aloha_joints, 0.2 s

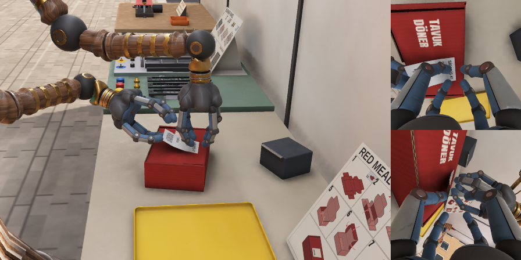R joints -41 -2 -9 88 -73 -79 115, 592 -38 149, 83 -46 -31, 5 -49 87, 62, tips 0 -41 179, 41 0 179, 0 41 179, -41 0 179. L joints -23 30 -5 67 2 -96 -123, 693 -55 118, 2 0 -100, 87 49 1, 38, tips 0 29 179, 28 0 179, 0 -29 179, -28 0 179. Torso joints 563. Base. Camera 486 -1291 705, 14 90 -41, 99 -14 3
[-0.400, 0.520, -0.090, 1.177, 0.038, -1.675, -2.143, 0.20, 0.000, 0.029, 0.179, 0.028, 0.000, 0.179, 0.000, -0.029, 0.179, -0.028, 0.000, 0.179, -0.724, -0.038, -0.153, 1.531, -1.272, -1.372, 2.003, 0.32, 0.000, -0.041, 0.179, 0.041, 0.000, 0.179, 0.000, 0.041, 0.179, -0.041, 0.000, 0.179, 0.563, 0.000, 0.000, 0.000]

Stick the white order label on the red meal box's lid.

[-0.396, 0.510, -0.091, 1.166, 0.038, -1.654, -2.147, 0.20, 0.000, 0.029, 0.179, 0.029, 0.000, 0.179, 0.000, -0.029, 0.179, -0.029, 0.000, 0.179, -0.724, -0.038, -0.152, 1.531, -1.272, -1.372, 2.003, 0.32, 0.000, -0.041, 0.179, 0.041, 0.000, 0.179, 0.000, 0.041, 0.179, -0.041, 0.000, 0.179, 0.563, 0.000, 0.000, 0.000]
